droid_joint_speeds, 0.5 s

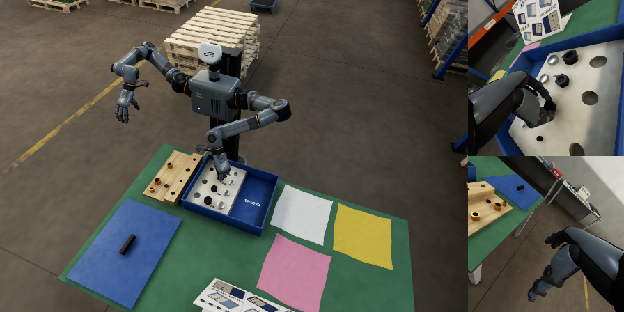R joints 80 129 -63 123 -71 63 -162, 429 -331 1060, 0 0 -100, 100 0 0, 96, tips 17 -13 122, 29 106 123, 6 107 125, -18 107 121. L joints 105 83 -108 134 67 -87 125, 524 254 915, 0 0 -100, -62 -78 0, 9, tips 16 -28 123, 25 -62 125, 6 -45 64, -14 -43 56. Torso joints 534. Base. Camera 1229 587 1985, -61 -23 -76, -38 92 3

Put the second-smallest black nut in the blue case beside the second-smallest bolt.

[0.00, 0.00, 0.00, 0.00, 0.00, 0.00, 0.00, 0.00, 0.000, 0.000, 0.000, 0.000, 0.000, 0.000, 0.000, 0.000, 0.000, 0.000, 0.000, 0.000, -0.02, -0.01, -0.01, 0.00, -0.03, 0.01, 0.02, 1.00, 0.000, 0.000, 0.000, 0.000, 0.000, 0.000, 0.000, 0.000, 0.000, 0.000, 0.000, 0.000, 0.000, 0.000, 0.000, 0.000]
